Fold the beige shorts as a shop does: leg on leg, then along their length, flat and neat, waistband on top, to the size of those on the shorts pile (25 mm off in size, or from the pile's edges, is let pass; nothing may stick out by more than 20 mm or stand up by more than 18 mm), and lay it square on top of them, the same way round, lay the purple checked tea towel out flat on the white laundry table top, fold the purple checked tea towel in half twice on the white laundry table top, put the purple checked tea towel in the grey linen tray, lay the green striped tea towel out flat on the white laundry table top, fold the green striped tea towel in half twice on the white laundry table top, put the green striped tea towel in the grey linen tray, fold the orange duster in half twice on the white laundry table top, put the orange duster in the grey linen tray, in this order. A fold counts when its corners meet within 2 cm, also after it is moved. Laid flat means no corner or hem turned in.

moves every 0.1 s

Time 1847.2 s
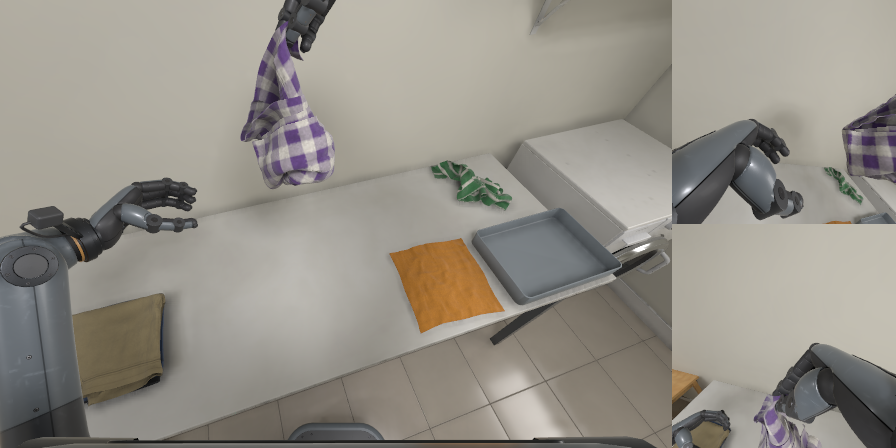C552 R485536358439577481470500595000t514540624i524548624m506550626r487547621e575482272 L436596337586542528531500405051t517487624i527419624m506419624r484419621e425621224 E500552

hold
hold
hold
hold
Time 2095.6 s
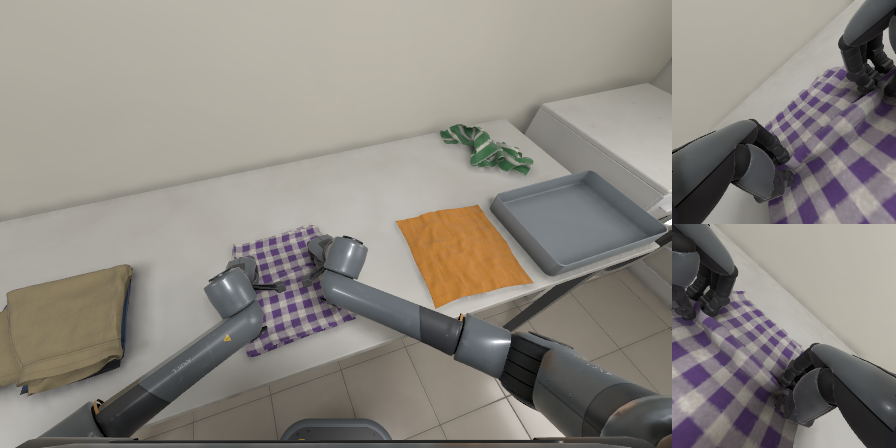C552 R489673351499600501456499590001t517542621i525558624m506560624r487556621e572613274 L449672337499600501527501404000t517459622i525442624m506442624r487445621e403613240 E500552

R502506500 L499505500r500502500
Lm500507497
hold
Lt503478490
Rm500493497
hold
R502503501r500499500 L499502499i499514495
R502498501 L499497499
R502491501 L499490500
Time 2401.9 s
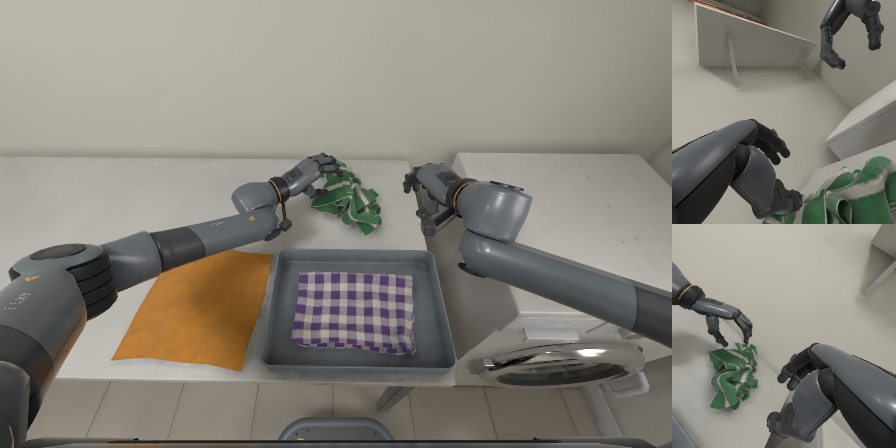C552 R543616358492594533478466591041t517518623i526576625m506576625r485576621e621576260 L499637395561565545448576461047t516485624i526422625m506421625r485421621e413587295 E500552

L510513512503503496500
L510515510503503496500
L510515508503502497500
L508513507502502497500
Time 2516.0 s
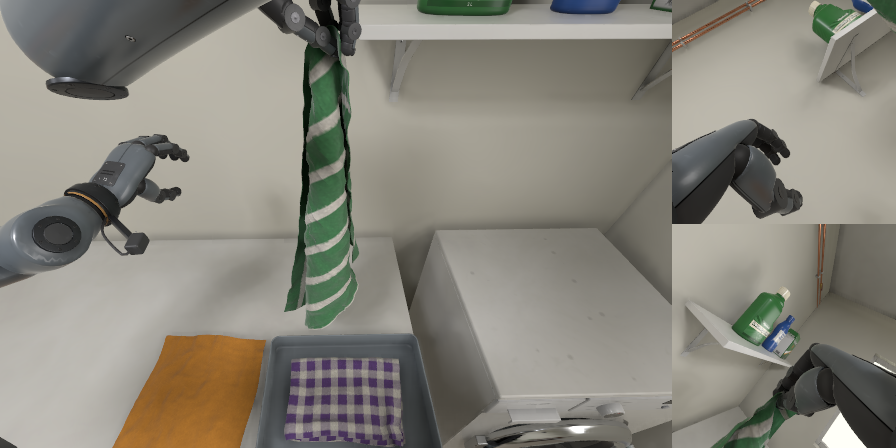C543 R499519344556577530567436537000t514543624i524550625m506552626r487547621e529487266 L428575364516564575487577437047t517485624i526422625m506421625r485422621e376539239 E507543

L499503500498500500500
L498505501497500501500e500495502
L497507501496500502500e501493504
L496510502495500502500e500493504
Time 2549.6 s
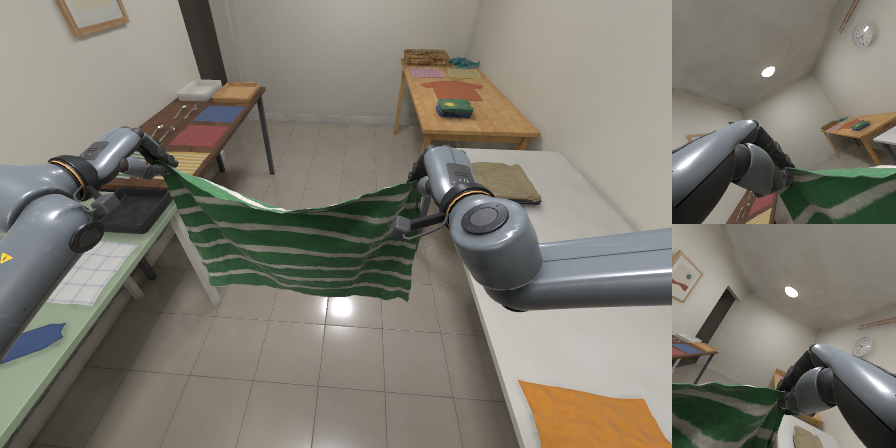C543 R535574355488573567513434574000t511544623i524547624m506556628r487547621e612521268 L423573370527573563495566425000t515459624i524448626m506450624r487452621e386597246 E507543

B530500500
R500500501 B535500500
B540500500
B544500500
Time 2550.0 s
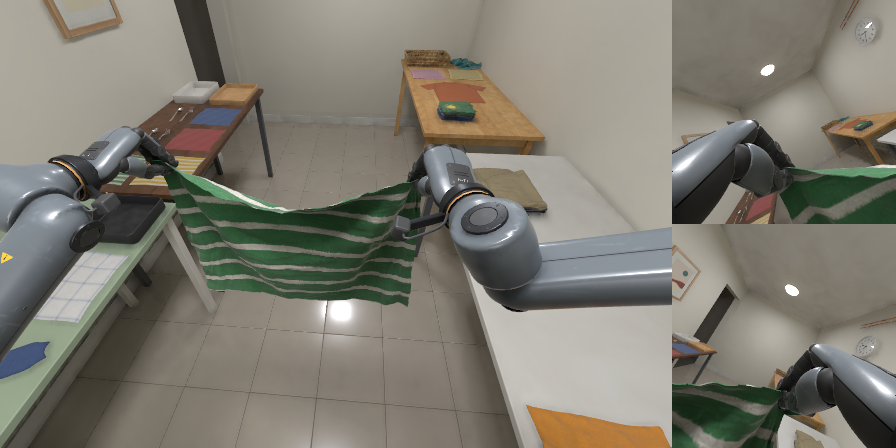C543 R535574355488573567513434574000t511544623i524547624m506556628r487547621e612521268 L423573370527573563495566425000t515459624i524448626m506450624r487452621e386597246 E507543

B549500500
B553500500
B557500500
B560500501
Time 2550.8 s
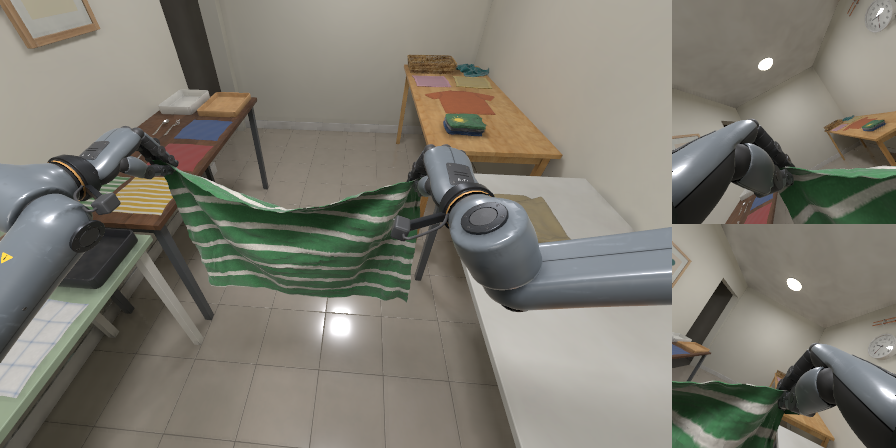C543 R535574355488573567513434574000t511544623i524547624m506556628r487547621e612521268 L423573369527573562495566425000t515459624i524448626m506450624r487452621e386597245 E507543

B571500499
B572500500
B571500500
B572500500
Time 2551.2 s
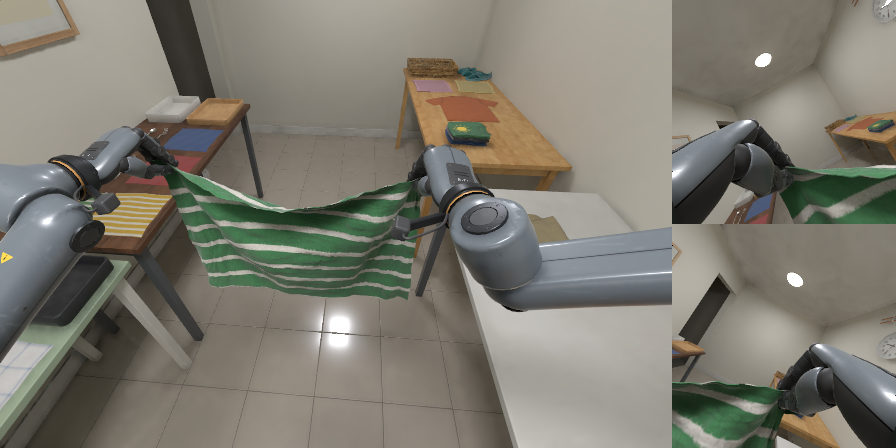C543 R534574355488573567513434574000t511544623i524547624m506556628r487547621e612520267 L423573369527573562495566425000t515459624i524448626m506450624r487452621e385596245 E507543

B571500501
B571500501
B568500501
B566500500
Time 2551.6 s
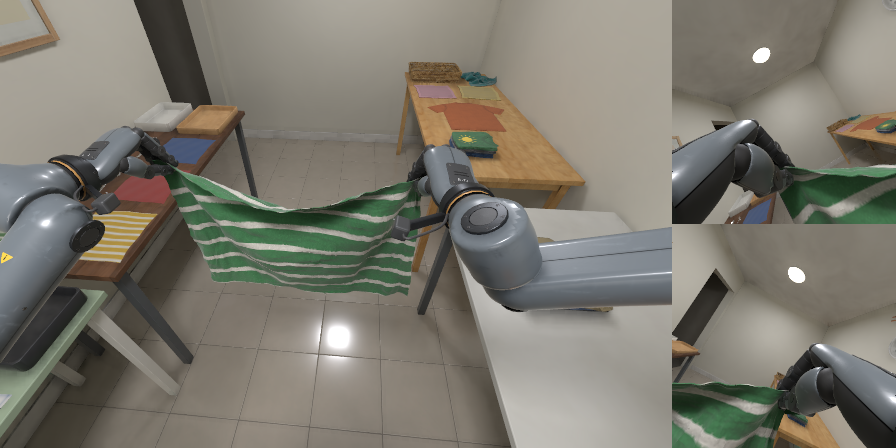C543 R534574355488573567513434574000t511544623i524547624m506556628r487547621e612520267 L423573369527573562495566425000t515459624i524448626m506450624r487452621e386596245 E507543

B564500500
B562500500
B559500500
B555500500
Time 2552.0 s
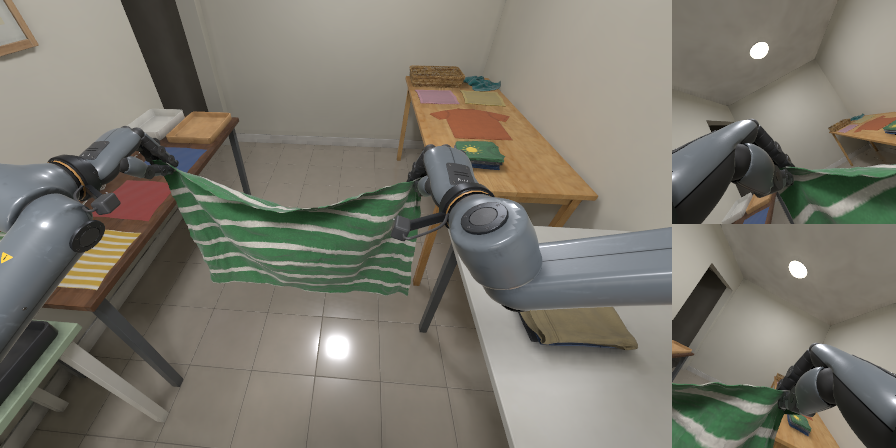C543 R534574355488574567513434574000t511544623i524547624m506556628r487547621e612520267 L423573369527573562495566425000t515459624i524448626m506450624r487452621e385596245 E507543

B552500500
B547500501
B542500501
B538500500
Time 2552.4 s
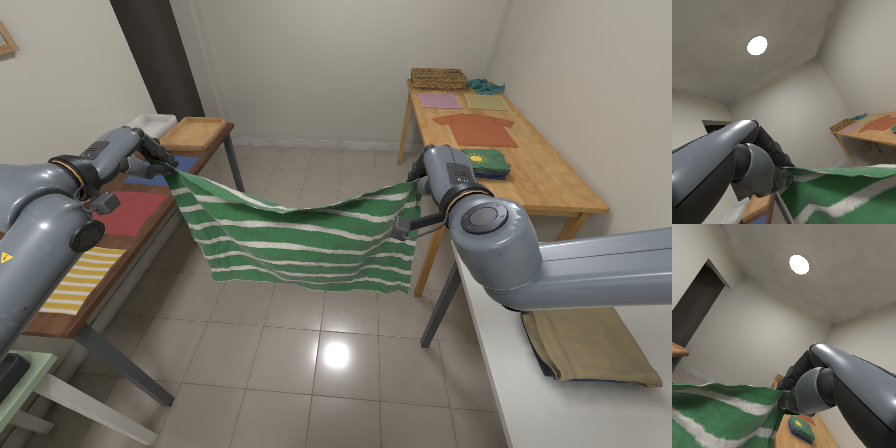C543 R534574355488574567513435575000t511544623i524547624m506556628r487547621e612520267 L423573369527573562495566425000t515459624i524448626m506450624r487452621e385596244 E507543

B533500500
B527500500
B522500500
B517500500
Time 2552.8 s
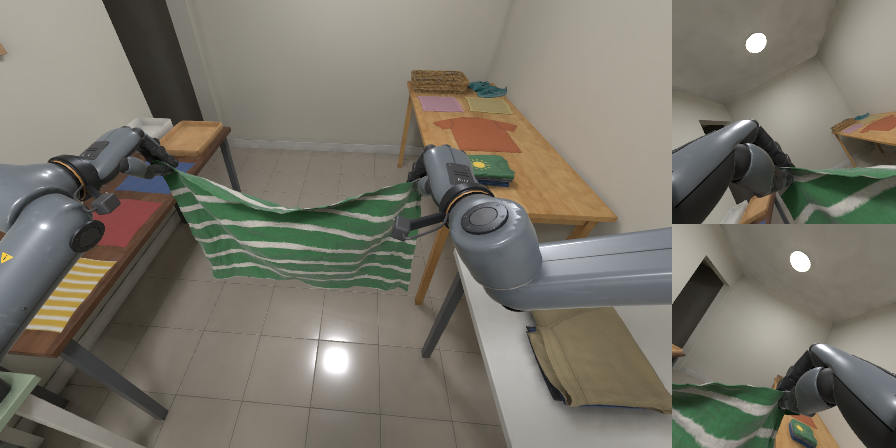C543 R534574355488574567513435575000t511544623i524547624m506556628r487547621e612520267 L423573369527573562495566425000t515459624i524448626m506450624r487452621e385596244 E507543

B512500500
B506500500
B501500498
B499500494
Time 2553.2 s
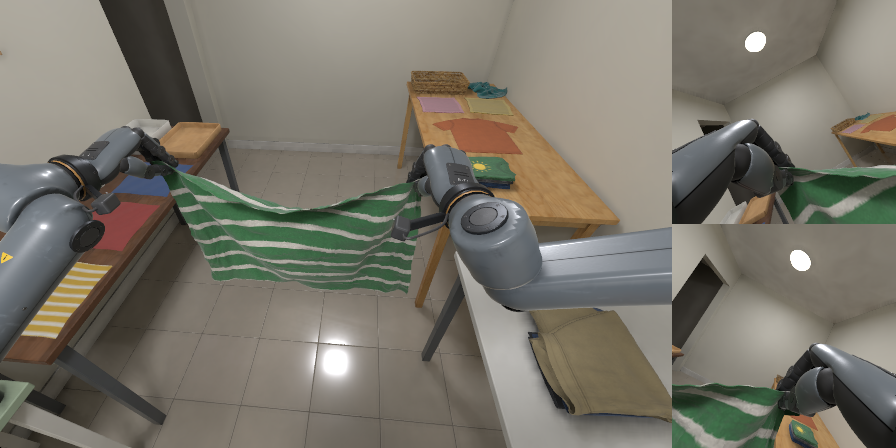C543 R534574355488574567513435574000t511544623i524547624m506556628r487547621e612520267 L423573369527573562495566425000t515459624i524448626m506450624r487452621e385596245 E507543

B500500486
B500500478
R502501501 B500500471
L502500502 B500500465
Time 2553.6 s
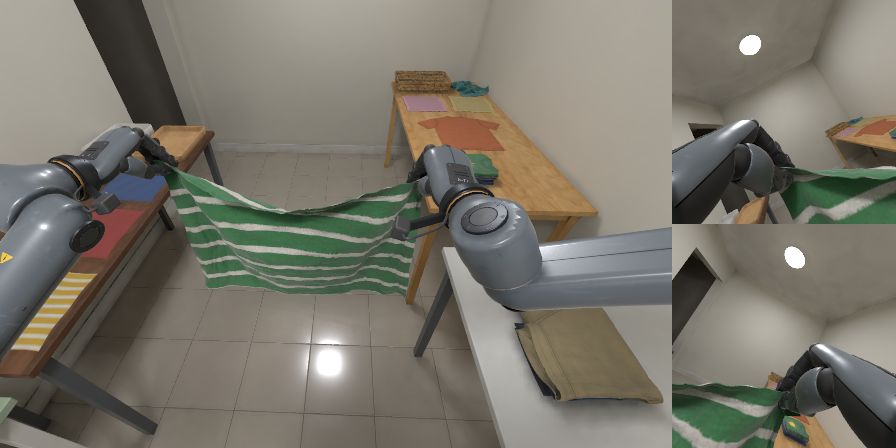C543 R535574355488573567513434574000t511544623i524548624m506556628r487547621e612521267 L423573369527573562495566425000t515459624i524448626m506450624r487452621e386597245 E507543

R502500500 B500500459
L501499499 B500500454
R501499498501501500500 B500500449
L501500500 B500500443
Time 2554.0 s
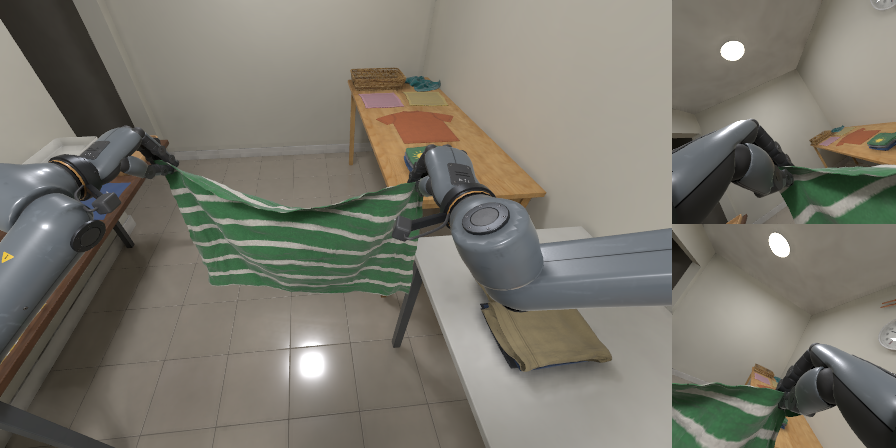C543 R535574355488573567513434574000t511544623i524548624m506556628r487547621e613521265 L423573370527573562495566425000t515459624i524448626m506450624r487452621e386597248 E507543

B500500438
R501500501 B500500433
B500500430
L501499499 B500500425
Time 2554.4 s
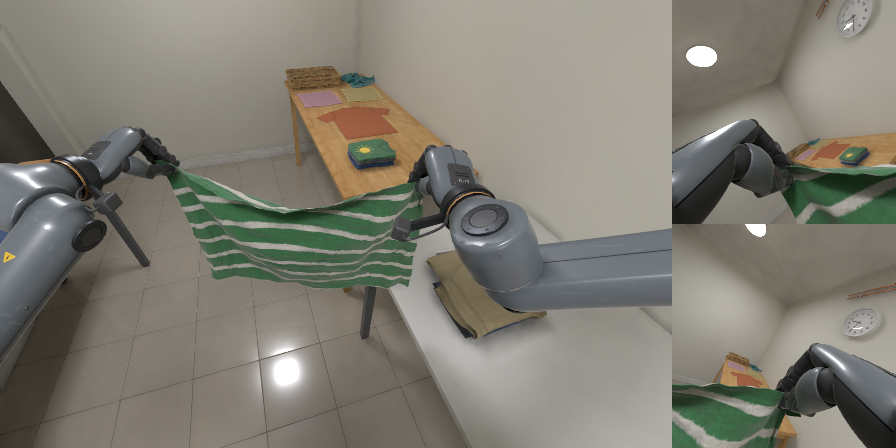C543 R535574355489573567513434574000t511544623i524548624m506556628r487547621e614521264 L423573370527573562495566425000t515459624i524448626m506450624r487452621e387597249 E507543

B500500423
B500500420
B500500418
B500500417
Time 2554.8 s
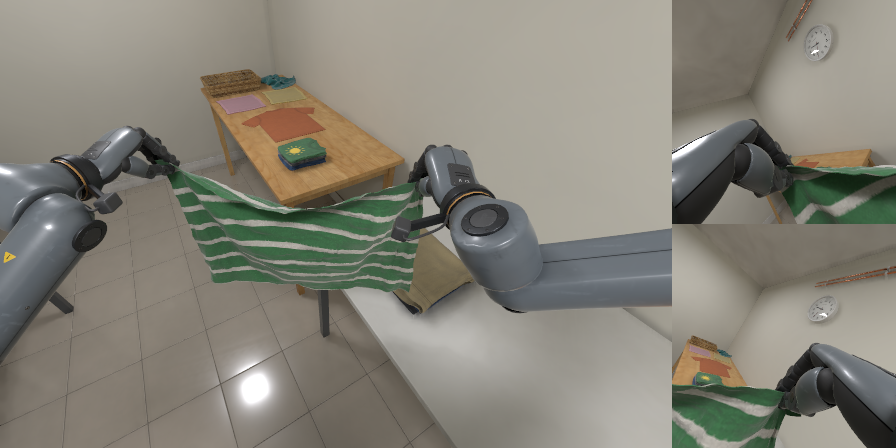C543 R535574355489573567513434574000t511544623i524548624m506556628r487547621e612521267 L423573370527573562495566425000t515459624i524448625m506450624r487452621e386597246 E507543

R501500499 B500500417
B500500417
B500500416
B500500416
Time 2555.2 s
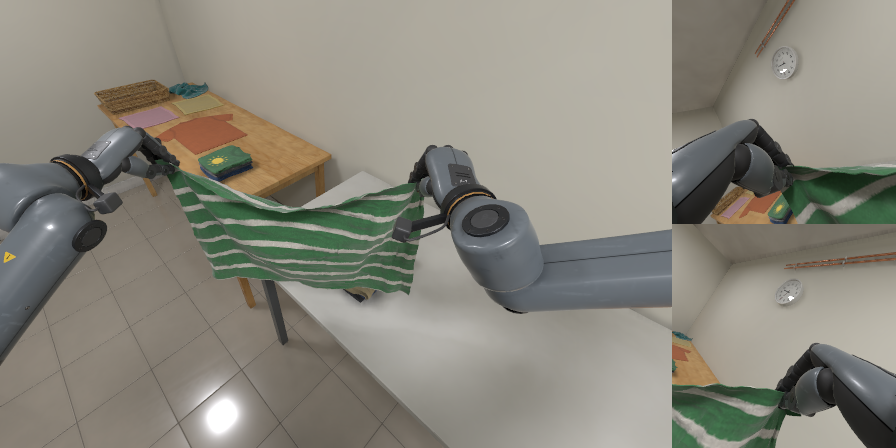C543 R535574355489573567513434574000t511544623i524548624m506556628r487547621e612521267 L423573370527573562495566425000t515459624i524448625m506449625r487452621e386597246 E507543

B500500418
B500500421
B500500424
B500500427
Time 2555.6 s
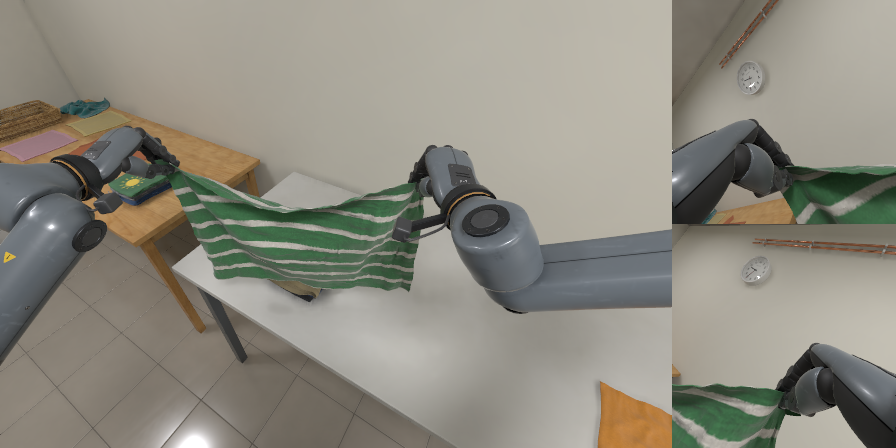C543 R535574355489573567513434574000t511544623i524548624m506556628r487547621e614521264 L423573370527573562495566425000t514459624i524448625m506449625r487452621e386597249 E507543

B500500431
B500500436
R499499500 B500500441
B500500445
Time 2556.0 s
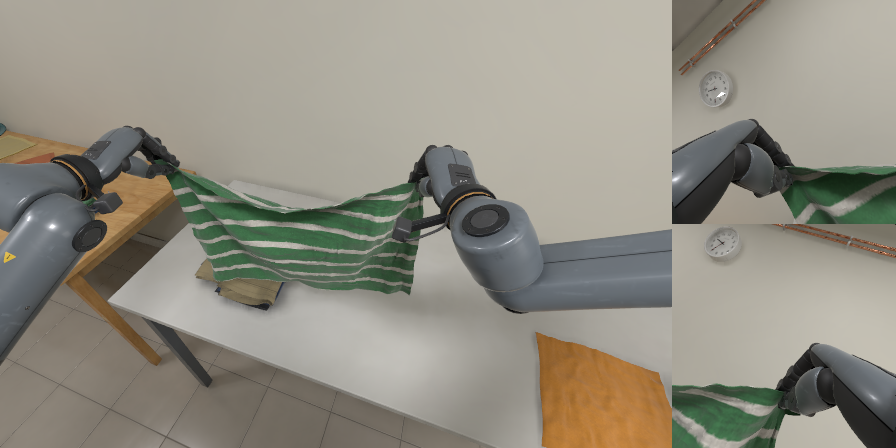C543 R535574355489573567513434574000t511544623i524548624m506555628r487547621e612521267 L423573370527573562495566425000t514459624i524448625m506449625r487452621e385597246 E507543

B500500451
L499500499 B500500457
B500500463
R499500500 B500500470
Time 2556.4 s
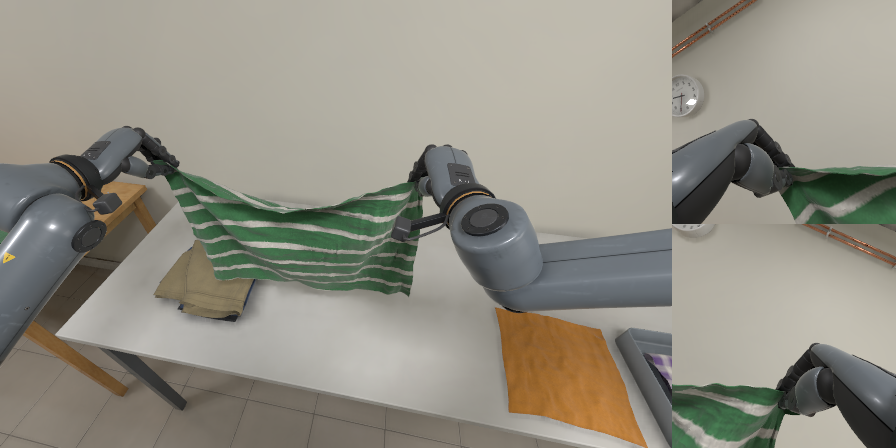C543 R535574355489573567513434574000t511544623i524548624m506555627r487547621e612521267 L423573370527573562495566425000t514459624i524448625m506449625r487452621e385597245 E507543

B500500476
L498500500 B500500483
R498500500 L498500499 B500500489
hold
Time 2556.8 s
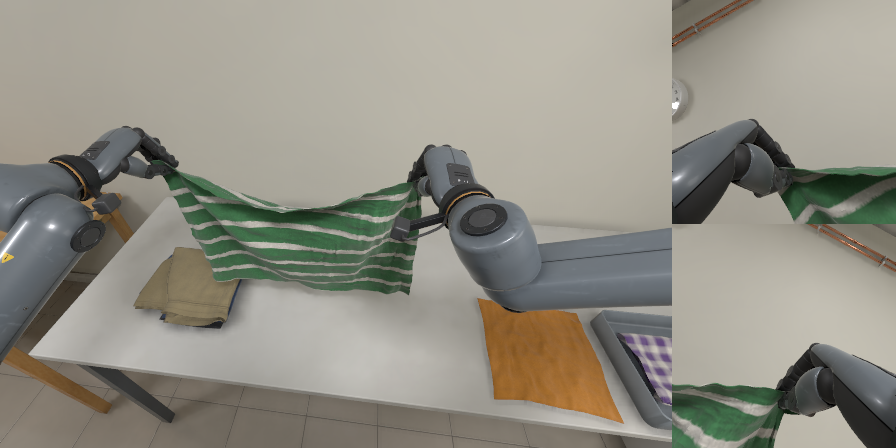C543 R535574355489573567513434574000t511544623i524548624m506555627r487547621e612521268 L423573369527573562495566425000t514459624i524448625m506449625r487452621e385597245 E507543

hold
hold
B500500500
hold
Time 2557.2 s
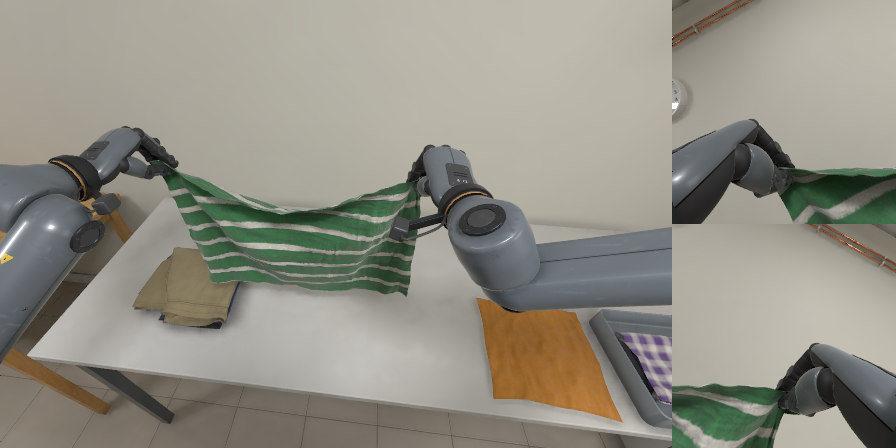C543 R534574355489573567513434574000t511544623i524548624m506555627r487547621e612521268 L423573369527573562495566425000t514459624i524448625m506449625r487452621e386597245 E507543

hold
hold
hold
hold
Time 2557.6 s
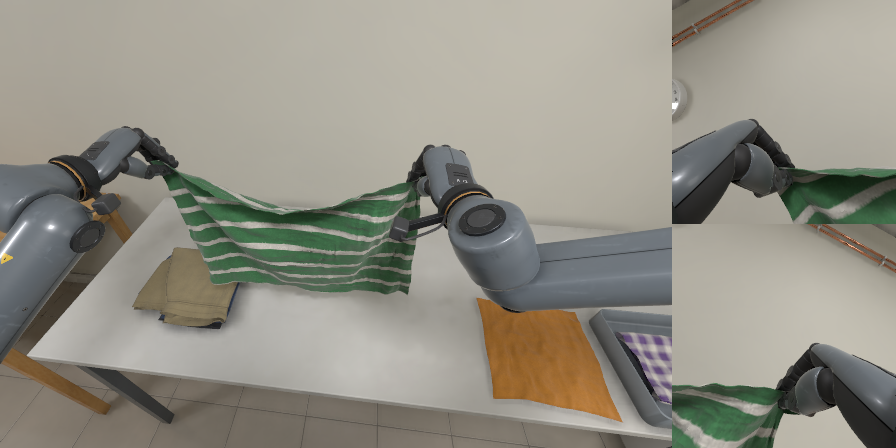C543 R534574355489573567513434574000t511544623i524548624m506555627r487547621e612521268 L423573369527573562495566425000t514459624i524448625m506449625r487452621e386597245 E507543

hold
hold
hold
hold
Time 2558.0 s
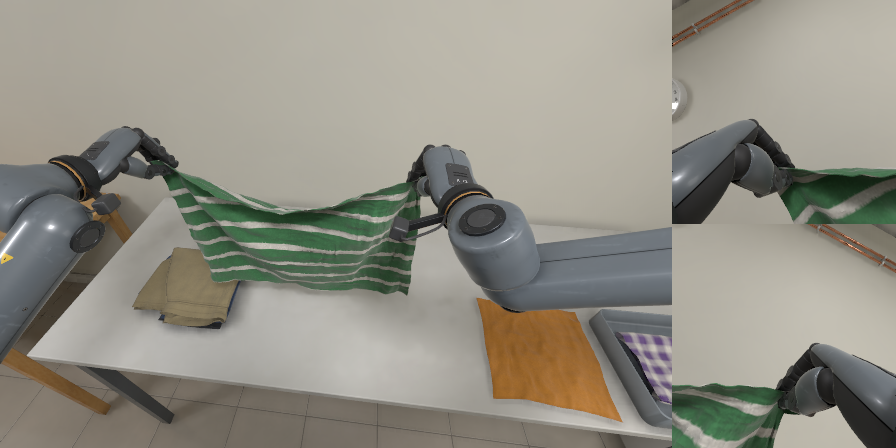C543 R534574355489573567513434574000t511544623i524548624m506555627r487547621e612521268 L423573369527573562495566425000t514459624i524448625m506449625r487452621e386597245 E507543

hold
hold
hold
hold
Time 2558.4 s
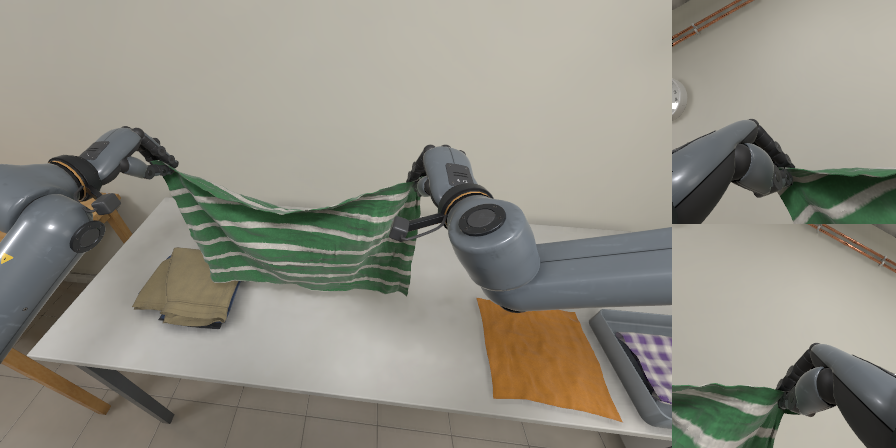C543 R534574355489573567513434574000t511544623i524548624m506555627r487547621e612521268 L423573369527573562495566425000t514459624i524448625m506449625r487452621e386597245 E507543

hold
hold
hold
hold
R504501505 L504501505
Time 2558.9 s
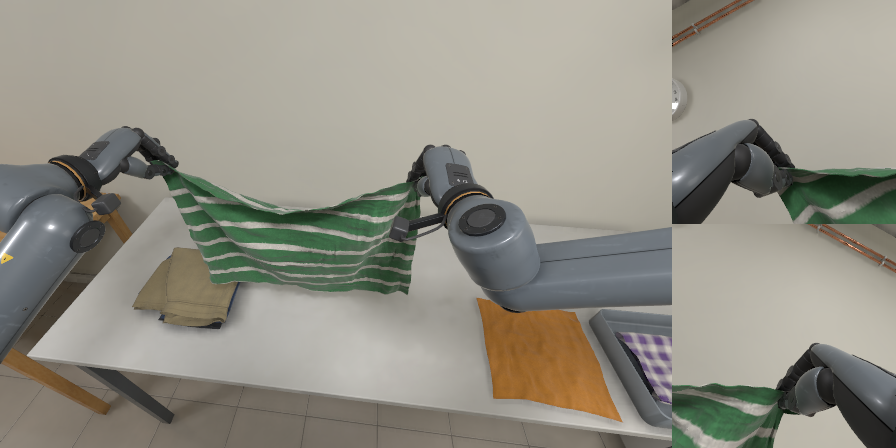C543 R534574355489573567513434574000t511544623i524548624m506555627r487547621e612521268 L423573369527573562495566425000t514459624i524448625m506449625r487452621e386597245 E507543

R509503511499500500500 L508503511499500501500
R515505518498500500500 L513505518498500501500
R519506522498500500500 L518506523498500501500
R520506524498501500500e501501499 L519507524498500501500
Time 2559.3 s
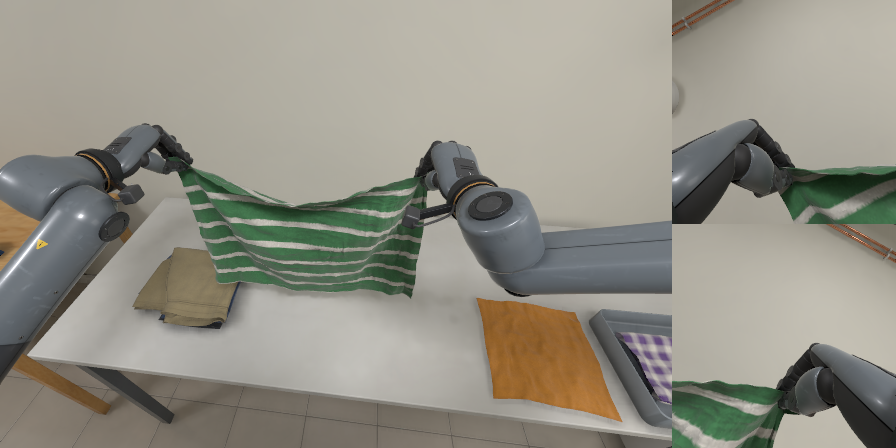C543 R540576362489574566513435575000t511544623i524548624m506555627r487547621e613522267 L428575377526575561494564423000t514459624i524448625m506449625r487452621e387597254 E507543

R520506524497501500500e499500501 L518507524498500501500
R519506524e500501502 L517506523498501501500
R520507523498500499500 L517506523
R520507523497500499500 L518506524498500500500
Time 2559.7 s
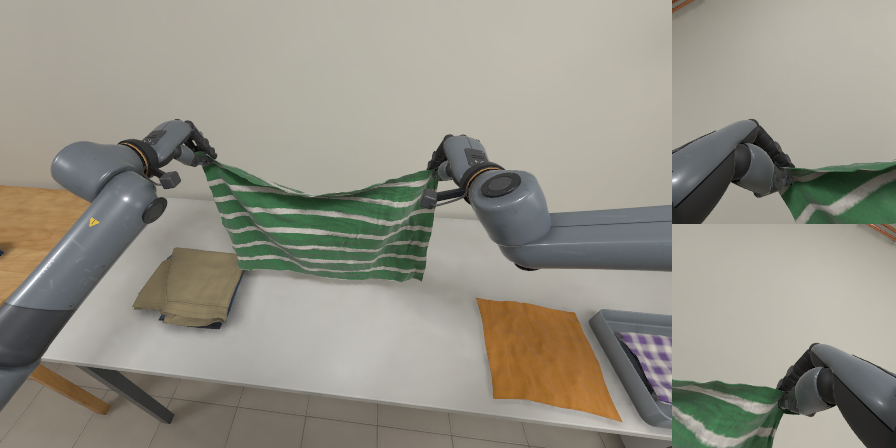C543 R549579373490577563513438578000t511544623i524548624m506555627r487547621e613523268 L436578387526577558492562422000t514459624i524448625m506449625r487452621e391597266 E507543

R520506524497501500500 L519507524498500501500
R520506524498501500500 L519507524498500501500
R520506524498500500500 L518507523498500501500
R519506523498500500500e496502507 L517506523498500501500
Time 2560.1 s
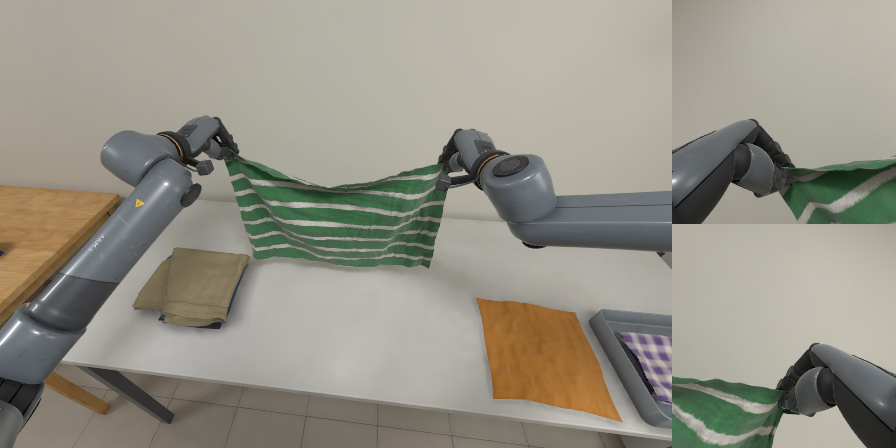C543 R558582384490580560514441580000t511544623i524549624m506555627r487547621e612525270 L444582398525580555491558419000t514459624i524448625m506449625r487452621e397597277 E507543

R520506523498501499500 L517506523498500501500
R519505523498501499500 L518506523498501500500
R520506523498501500500 L518506524498501500500
R520506524498500500500 L518507524498500501500
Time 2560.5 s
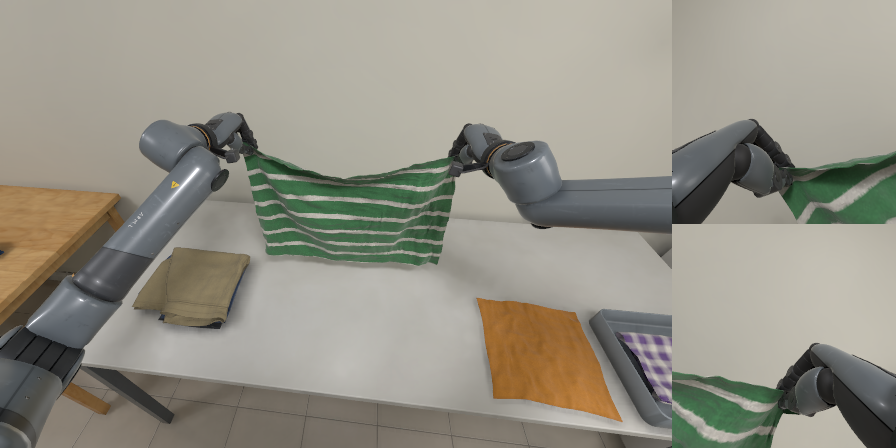C543 R567585394492582557514444582000t511544623i524549624m506555627r487547621e611527274 L453584408525582552490555417000t514459624i524448625m506449625r487452621e405596288 E507543

R520507523498500500500 L518506523
R517506520498501500500e493505511 L516505520499500501500
R514504517498501500500e493503510 L513505517
R510502513e495504508 L510504513499500501500
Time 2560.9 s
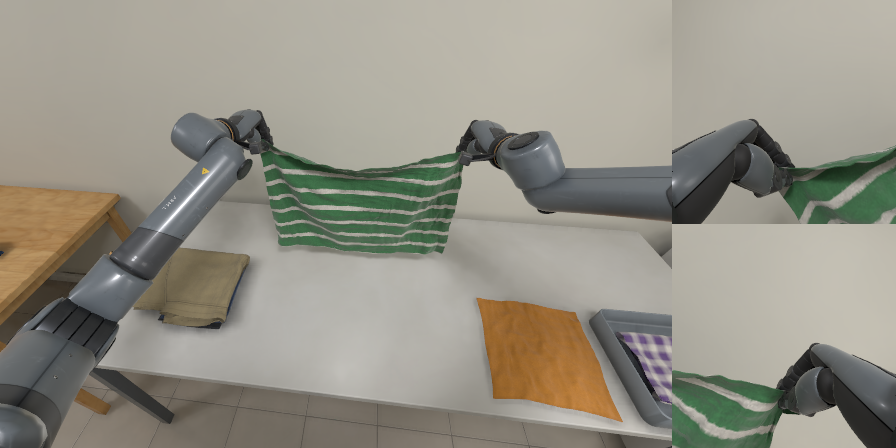C543 R574588403492584554514447584000t511544623i524549624m506555627r487547621e608530279 L460587417523583550489553416000t514459624i524448625m506449625r487452621e412594296 E507543

R508502509 L506502509
R504501504500500499500 L504500504
hold
hold
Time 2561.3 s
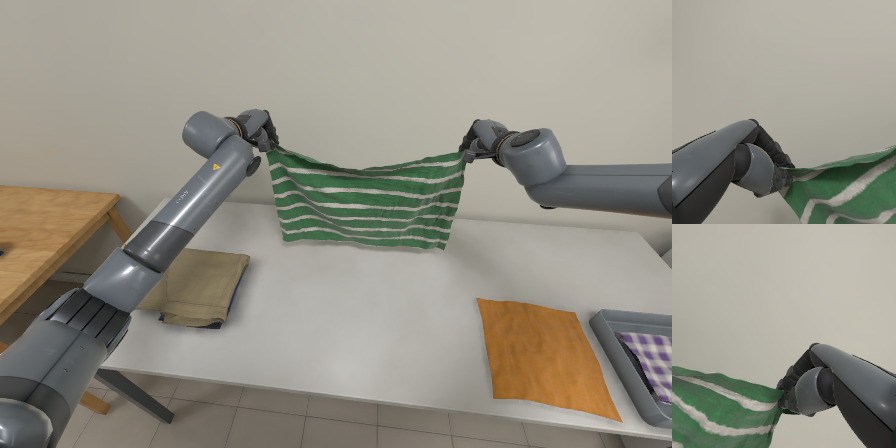C543 R576589406492584554514448584000t511544623i524549624m506555627r487547621e607531280 L462588420523584550489553416000t514459624i524448625m506449625r487452621e415593298 E507543

hold
hold
hold
hold
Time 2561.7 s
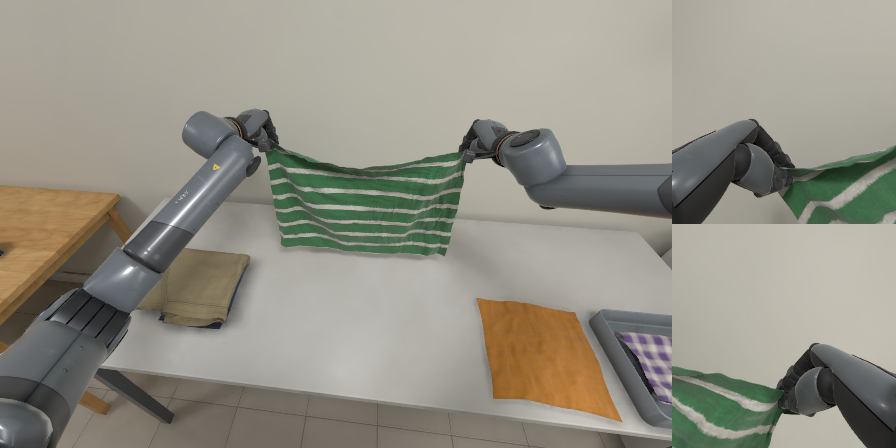C543 R576589406492584554514447584000t511544623i524549624m506555627r487547621e607531280 L462588420523584550489553416000t514459624i524448625m506449625r487452621e415593298 E507543

hold
hold
hold
hold
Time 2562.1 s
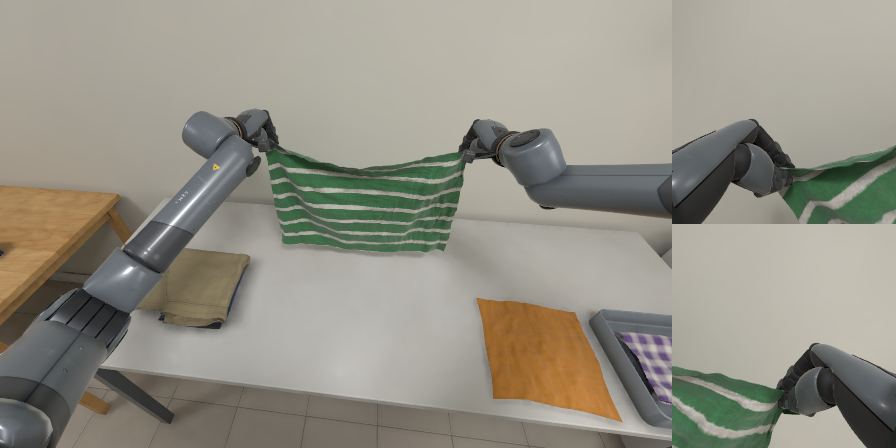C543 R576589406492584554514447584000t511544623i524549624m506555627r487547621e607531280 L462588420523584550489553416000t514459624i524448625m506449625r487452621e415593298 E507543

hold
hold
hold
hold
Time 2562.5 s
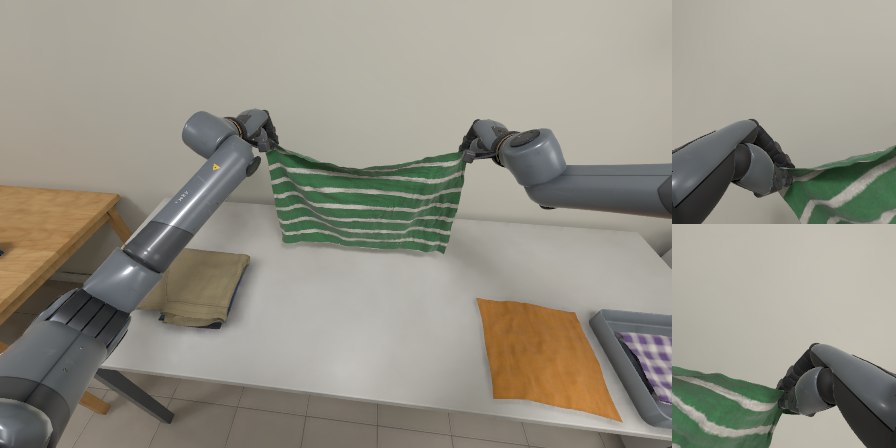C543 R576589406492584554514447584000t511544623i524549624m506555627r487547621e607531280 L462588420523584550489553416000t514459624i524448625m506449625r487452621e415593298 E507543

hold
hold
hold
hold
